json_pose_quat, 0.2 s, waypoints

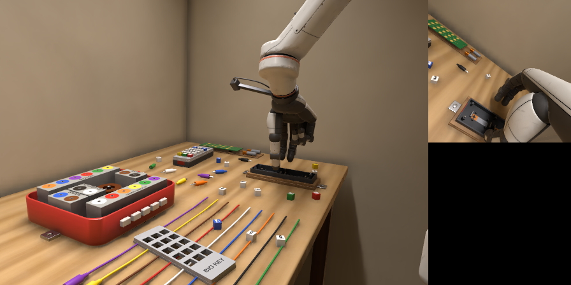R 685 69 58, 1 -2 -100, 67 -75 3, 68, tips 22 22 177, 34 111 178, 9 112 178, -14 58 91, -30 55 84. Base. Camera -55 529 281, 92 -32 -21, -33 -94 3
{"arm": {"position": [0.685, 0.069, 0.058], "rotation": [0.013, 0.934, 0.356, 0.003], "gripper": 0.068, "thumb": [0.022, 0.022, 0.177], "index": [0.034, 0.111, 0.178], "middle": [0.009, 0.112, 0.178], "ring": [-0.014, 0.058, 0.091], "little": [-0.030, 0.055, 0.084]}, "base": [0.000, 0.000, 0.000]}

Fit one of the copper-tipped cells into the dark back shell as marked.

{"arm": {"position": [0.700, 0.068, 0.070], "rotation": [0.008, 0.934, 0.357, 0.002], "ring": [-0.014, 0.058, 0.093]}}
